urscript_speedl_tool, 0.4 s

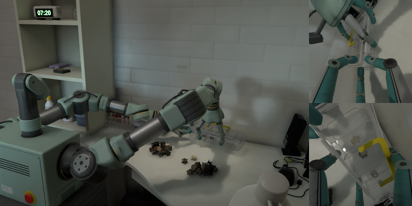R 264 524 1168, 15 97 21, 99 -13 -10, 111, tips 0 -61 149, 64 38 148, -49 24 148. L 161 507 1223, 94 33 7, -10 48 -87, 24, tips 0 20 145, 15 -8 145, -20 -11 146. Camera 587, 0 30 95, 100 0 0

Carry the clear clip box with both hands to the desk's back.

speedl(in_tool([0.006, 0.022, 0.067, 0.01, 0.02, -0.04]), a=5) # right
rq_move(81) # right
set_thumb([0.000, 0.008, 0.000]) # right
set_index([-0.014, -0.003, 0.002]) # right
set_middle([0.010, -0.011, 0.000]) # right
speedl(in_tool([-0.048, 0.014, 0.047, 0.10, 0.06, -0.02]), a=5) # left
rq_move(240) # left
set_thumb([0.000, 0.000, 0.000]) # left
set_index([0.000, 0.000, 0.000]) # left
set_middle([0.000, 0.000, 0.000]) # left
